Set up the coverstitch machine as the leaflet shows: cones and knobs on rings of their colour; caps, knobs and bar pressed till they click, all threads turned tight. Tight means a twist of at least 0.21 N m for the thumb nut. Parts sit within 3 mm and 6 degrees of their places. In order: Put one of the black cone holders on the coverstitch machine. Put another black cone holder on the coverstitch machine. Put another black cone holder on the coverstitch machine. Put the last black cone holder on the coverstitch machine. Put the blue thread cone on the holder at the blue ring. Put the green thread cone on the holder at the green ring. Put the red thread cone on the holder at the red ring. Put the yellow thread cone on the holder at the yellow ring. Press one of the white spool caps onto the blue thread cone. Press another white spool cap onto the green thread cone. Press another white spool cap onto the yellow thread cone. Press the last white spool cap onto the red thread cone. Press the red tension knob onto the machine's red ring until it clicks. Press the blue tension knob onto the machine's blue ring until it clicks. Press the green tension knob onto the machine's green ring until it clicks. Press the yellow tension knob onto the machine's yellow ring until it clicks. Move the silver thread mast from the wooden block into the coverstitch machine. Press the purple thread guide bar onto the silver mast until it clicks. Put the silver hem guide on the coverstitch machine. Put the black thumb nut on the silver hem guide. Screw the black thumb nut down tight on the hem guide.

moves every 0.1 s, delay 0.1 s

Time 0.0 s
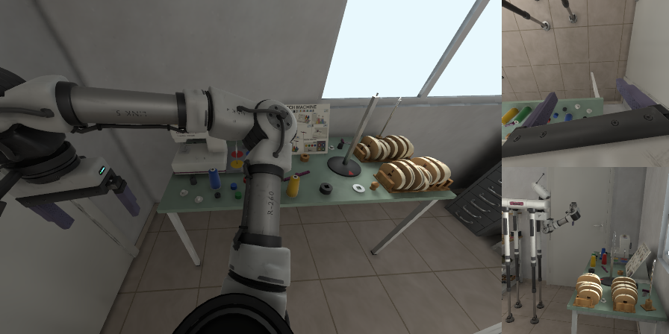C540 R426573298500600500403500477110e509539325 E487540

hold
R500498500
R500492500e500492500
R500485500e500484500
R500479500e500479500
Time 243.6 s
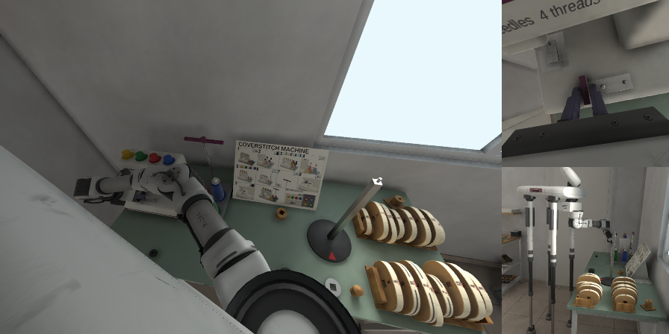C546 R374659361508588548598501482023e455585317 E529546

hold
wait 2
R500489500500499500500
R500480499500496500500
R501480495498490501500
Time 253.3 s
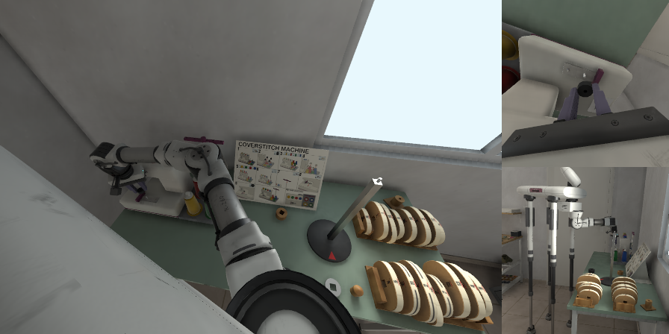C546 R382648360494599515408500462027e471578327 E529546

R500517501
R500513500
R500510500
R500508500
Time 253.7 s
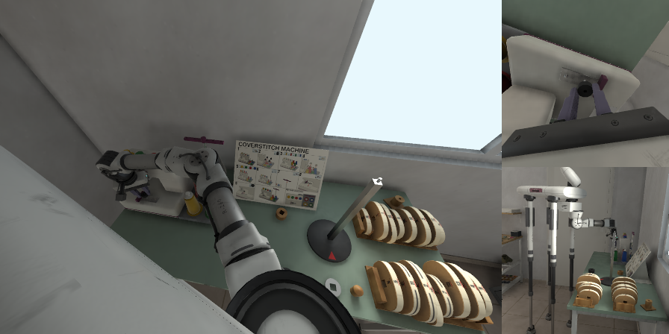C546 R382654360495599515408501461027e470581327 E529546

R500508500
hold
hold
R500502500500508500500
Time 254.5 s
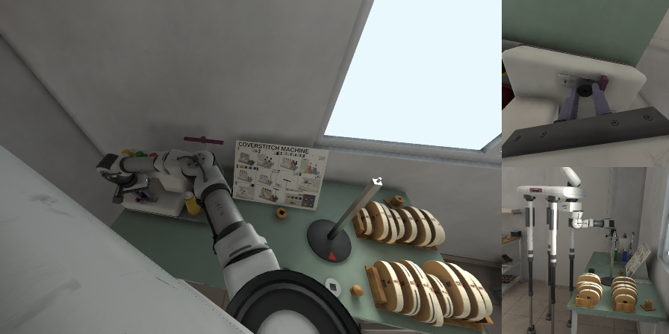C546 R382656360498599516402501483026e467582325 E529546

R500502500500519500500
R500502500500519500500
R500502500500519500500
R500502500500519500500
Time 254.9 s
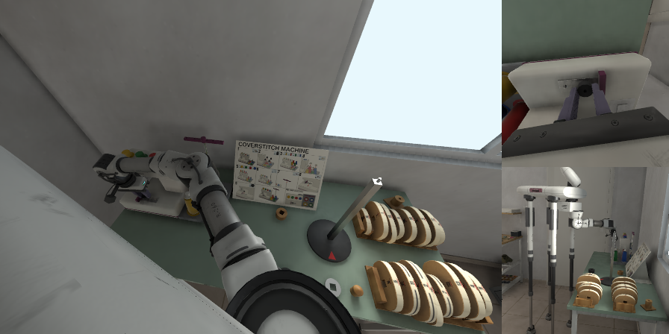C546 R382656360502599516401501511026e464582324 E529546

R500502500500520500500
R500502500500520500500
R500502500500519499500
R500502500500519499500
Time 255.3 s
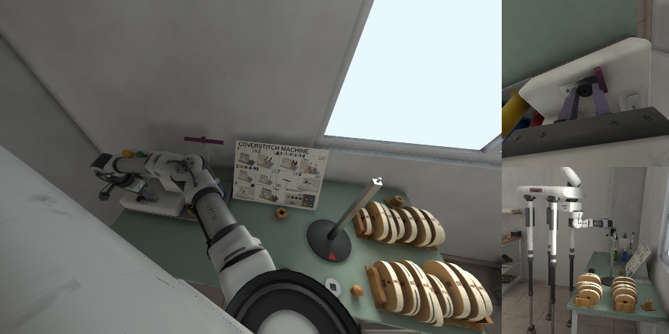C546 R382656360507599515408500539026e461582322 E529546

R500502500500520500500
R500502500500520500500
R500502501500518500510
R500502501500511500507
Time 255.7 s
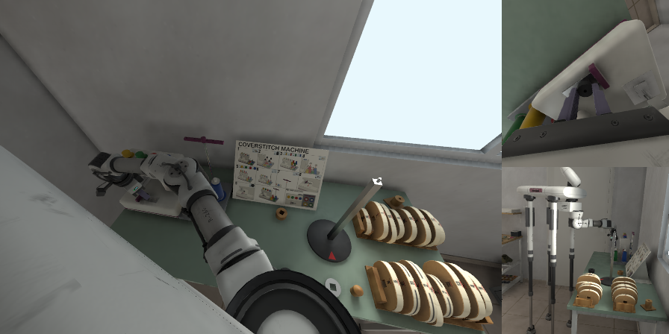C546 R382656360511599512423501564026e458583319 E529546

hold
hold
hold
R499500499498499503500
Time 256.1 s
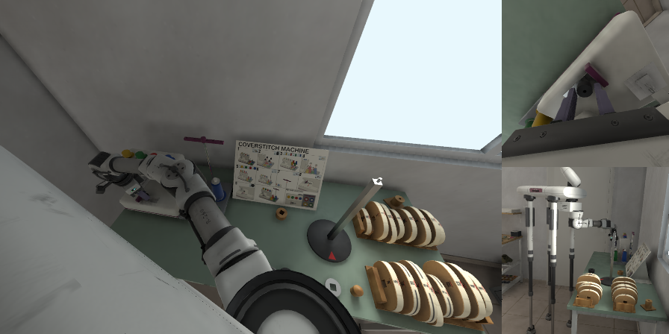C546 R382656360511599512427500568033e457583319 E529546

R499500499496497507500
R500500500496496507500
R500500500496494505500
R500500500497479502500
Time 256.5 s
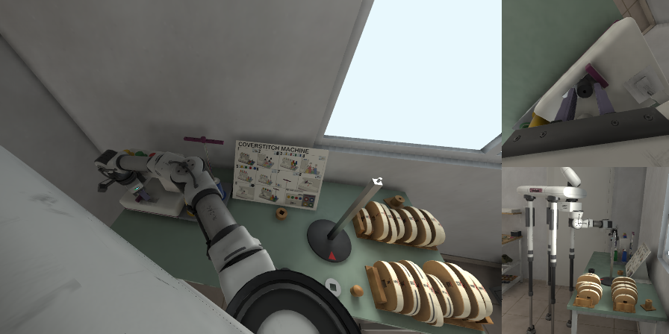C546 R382657360502600506423498564033e463584322 E529546

R500500500499463499500
R500500500500454498500
R500500500500450498500
R500500500499449497500
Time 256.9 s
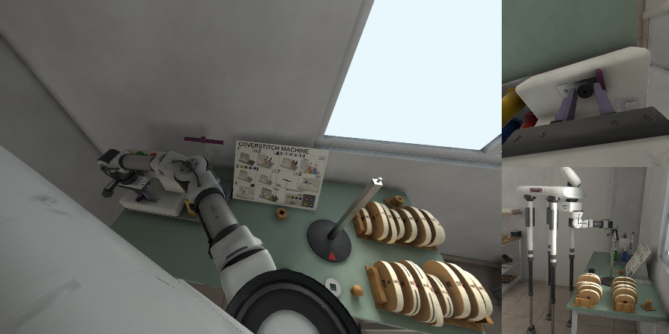C546 R382657360501600506400500504033e464584323 E529546

R500500500499451497500
R500500500500460498500
R501500500500471499500
R500500500500485499500
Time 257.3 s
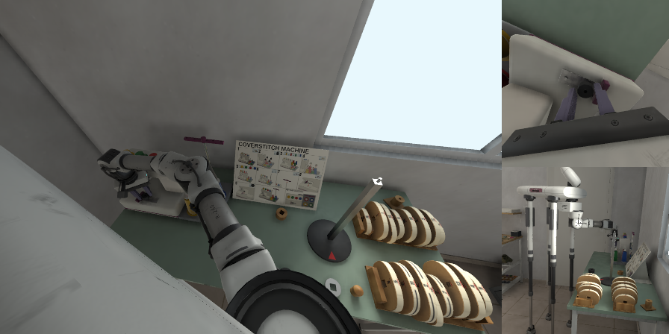C546 R382657360501600506416504447033e464584323 E529546

hold
hold
R500500500500500500500
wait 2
R500499500500502500494
R501498500500506500489
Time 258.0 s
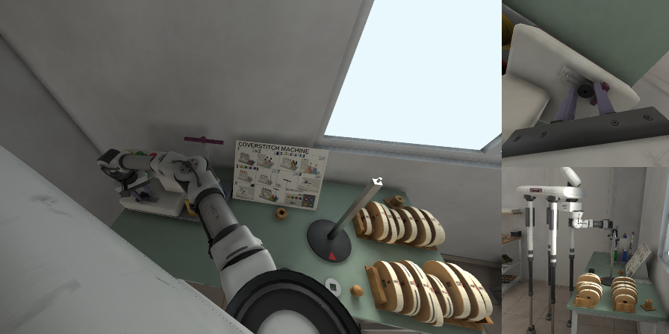C546 R382657360501600506418504443033e464584323 E529546

R501498500500523501500
R500499500500542502500
R500499500501550503500
R500499500501551503500
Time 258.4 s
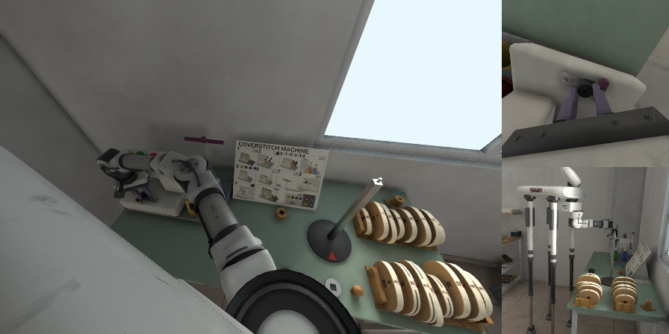C546 R382656359502600506401503484028e464584323 E529546

R500499500500551503500
R500500500500551503500
R500500500501551503500
R500500500501547503490
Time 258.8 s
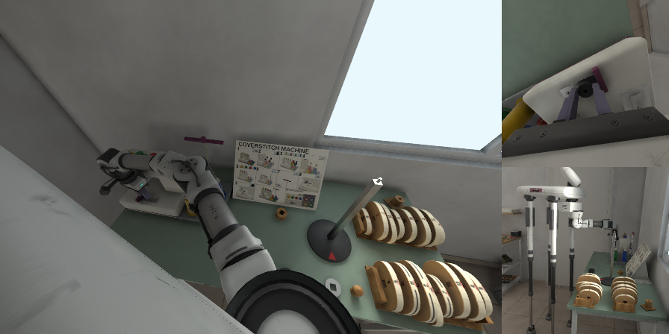C546 R382656359502600505418498557028e463584323 E529546

R500500500501528502500
R500499500501504501510
R500499500501478499505
R500499500500458498500
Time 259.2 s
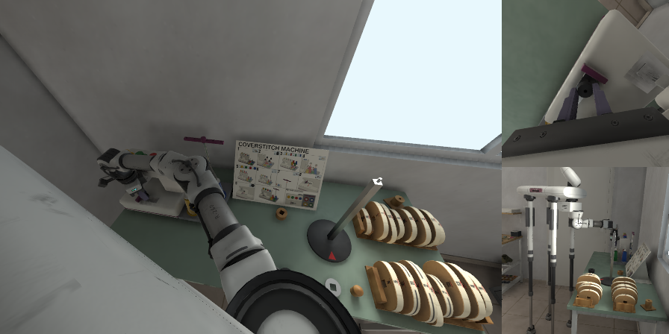C546 R382656359501600505436497577028e464584323 E529546

R500500500500450498500
R500501500500449498500
R500500500500449497500
R500500500500449497500
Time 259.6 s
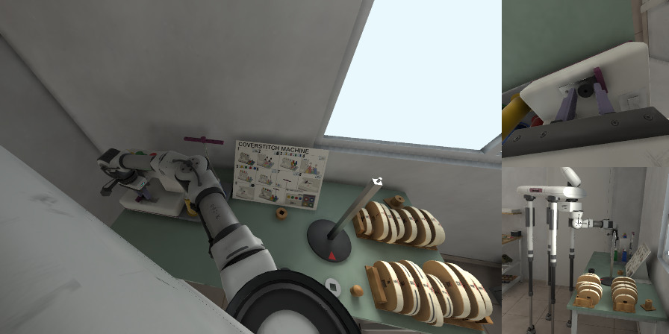C546 R382656359501600506403499523033e464584323 E529546

R500500500499450497500
R500500501499454498495
R500500500500472499500
R500500500500495500489
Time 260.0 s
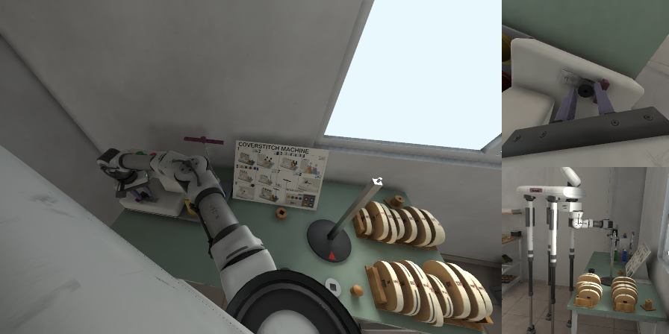C546 R382656360501600506415504447033e464584323 E529546

R500500500500522501500
R500500501500542502500
R500500501501550502500
R500500501501552503500
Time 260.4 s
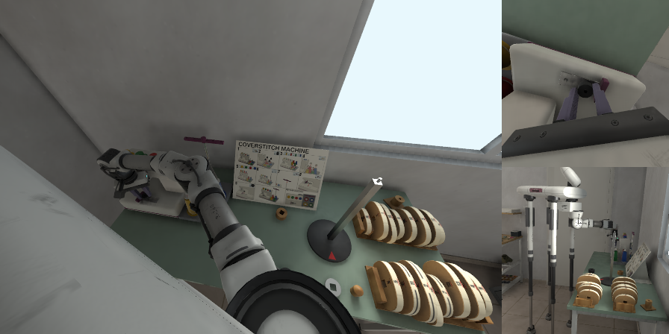C546 R382656359501600506401502483028e464584323 E529546

R500500501501551503500
R500500501501551503500
R500500501501551503500
R500500501501547503509
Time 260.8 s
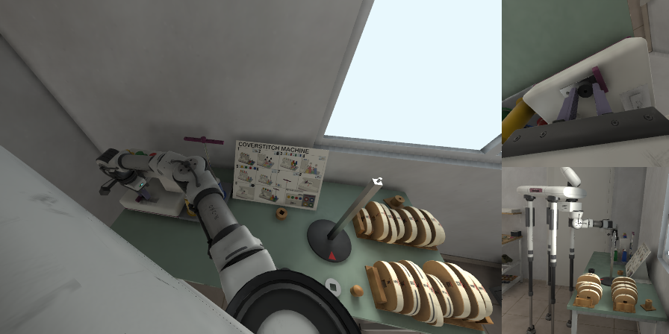C546 R382656359502600506418499557028e463584323 E529546

R501500501501528502500
R501500501501504501510
R501500500501478500505
R500500500500458499500
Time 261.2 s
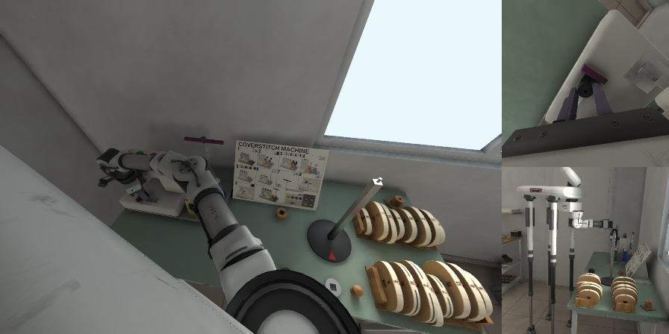C546 R382656360501600506436497577038e464584323 E529546

R499500500500450498500
R499500500500449497500
R500500500500449497500
R500500500499449497500
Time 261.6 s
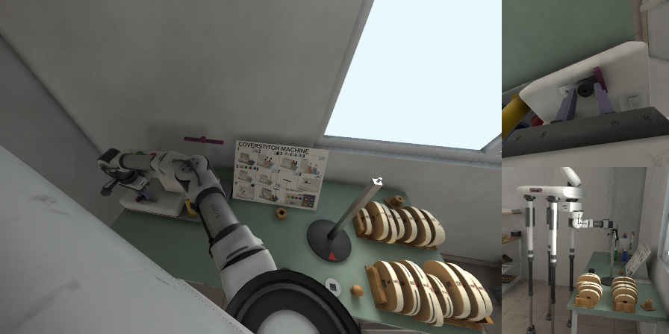C546 R382656360501600506401500514033e464584323 E529546

R500500500499449497500
R500500499500453498494
R500500499500472499500
R500500500500496500489
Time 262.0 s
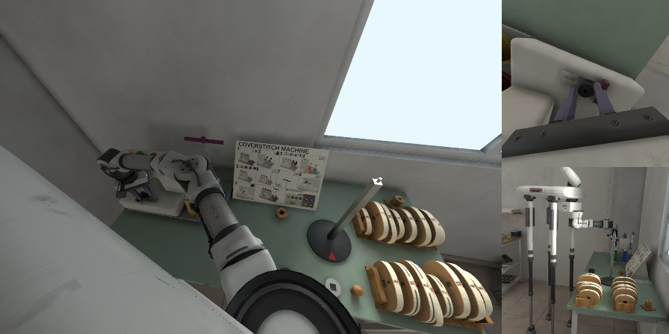C546 R382656359501600506416504447031e464584323 E529546

R500500501500522501500
R500500501500542502500
R500500501500550502500
R500500501501551503500
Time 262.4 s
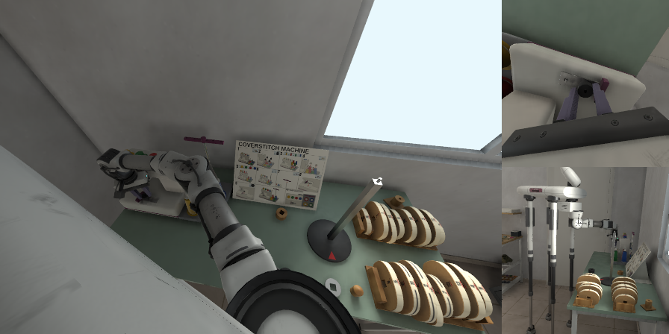C546 R382656359501600506401502483028e463584323 E529546

R500500501501551503500
R500500501501551503500
R500500501501551503500
R501500501501547503490
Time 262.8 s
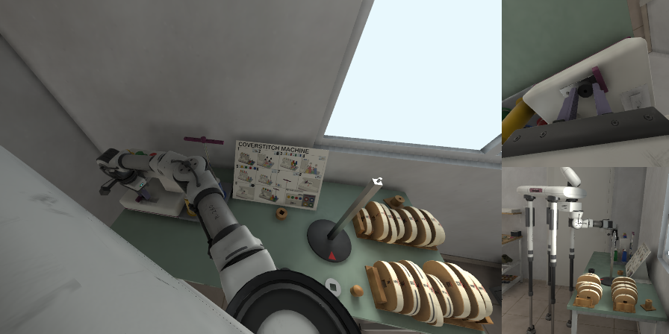C546 R382656359502600506413499548028e463584323 E529546

R501500500501528502500
R500500500501505501510
R500500500500478499505
R500500500500458498500
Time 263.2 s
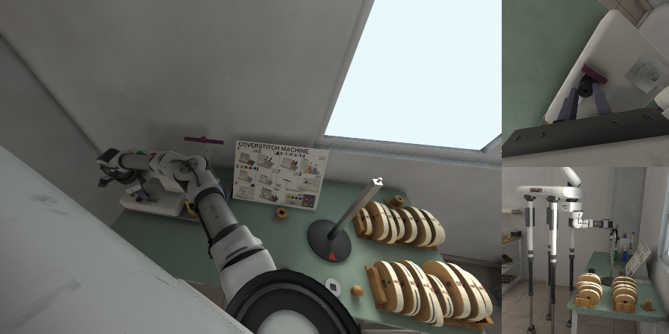C546 R382656359501600506437496577028e464584323 E529546

R501500500500450498500
R500500500500449498500
R500500500499449498500
R499500500499449497500
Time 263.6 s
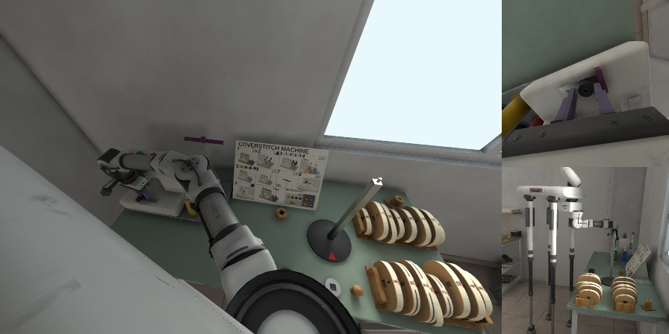C546 R382656359501600506401500514033e464584323 E529546

R500500500500449497500
R500500500500453498500
R500500501500471499500
R500500500500490499500
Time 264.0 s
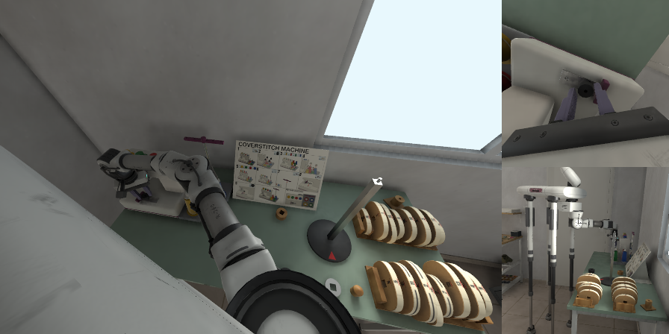C546 R382656360501600506416504446033e464584323 E529546

hold
R500500500500500500500
hold
hold
R500500500500502500495
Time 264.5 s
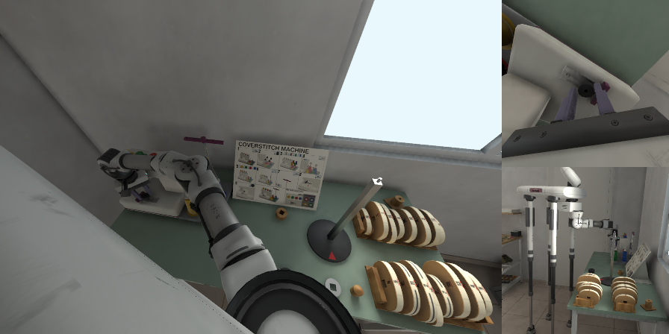C546 R382656360501600506418504443033e464584323 E529546

R499500500500506500489
R499500500500523501500
R500500499500542502500
R501500500501550503500
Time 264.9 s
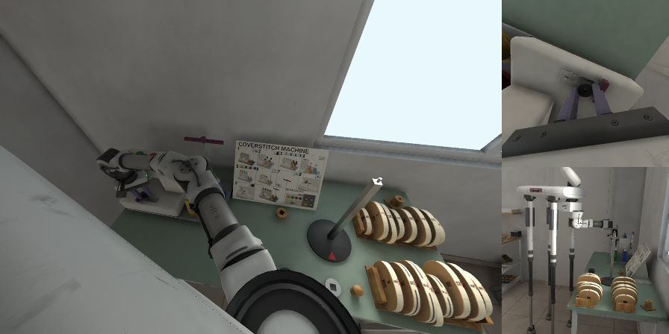C546 R382656360501600506403503474027e464584323 E529546

R500500500501551503500
R500500500500551503500
R500500500500551503500
R500500500501551503500
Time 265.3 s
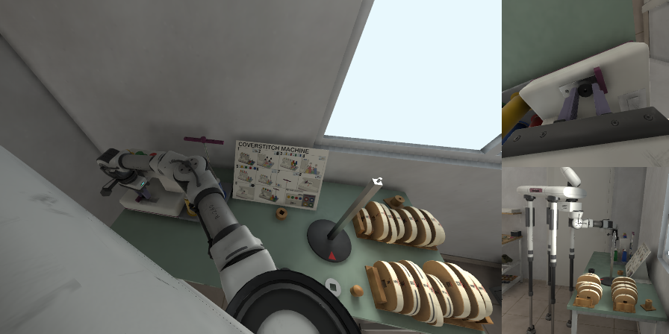C546 R382656359502600506413499549027e463584323 E529546

R500500500501547503510
R500500500501528502500
R500500500500504501507
R500500500500478500500
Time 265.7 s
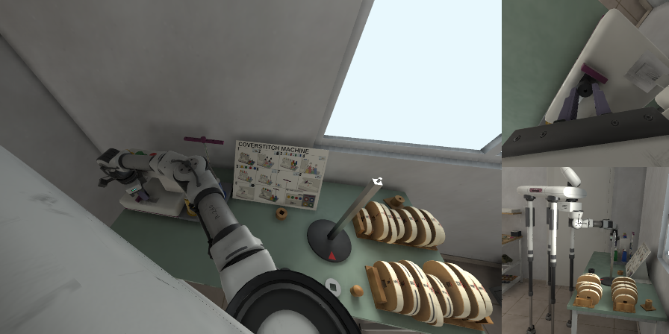C546 R382656359501600506440496580037e464584323 E529546

R500500500500458498500
R500500500500450497500
R499500500500449498500
R500500500499449498500
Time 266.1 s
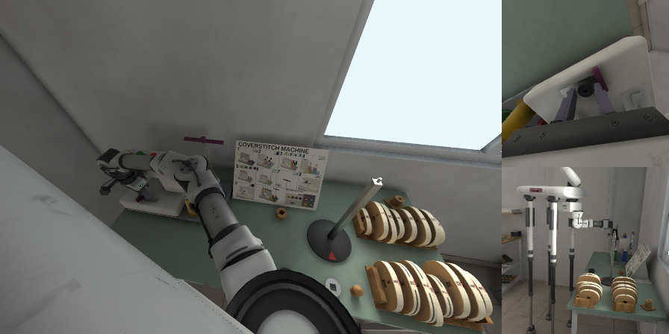C546 R382656359501600506403499523034e464584323 E529546

R500500500499449497500
R500500500500449497500
R500500500500453498494
R500500501500472499500
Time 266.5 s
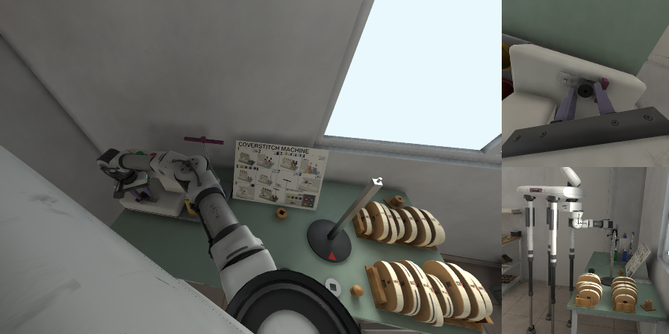C546 R382656359501600506413504451034e464584323 E529546

R500500500500496500489
R500500500500522501500
R500500500500542502500
R500500500500551502500
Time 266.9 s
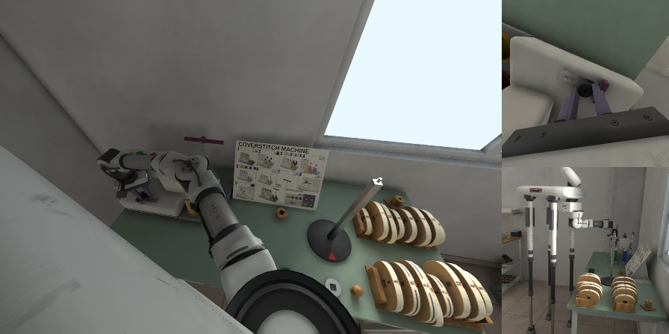C546 R382656359501600506403502474027e464584323 E529546

R500500500500551502495
R500500500501551503500
R500500500501551503500
R500500500501551503500
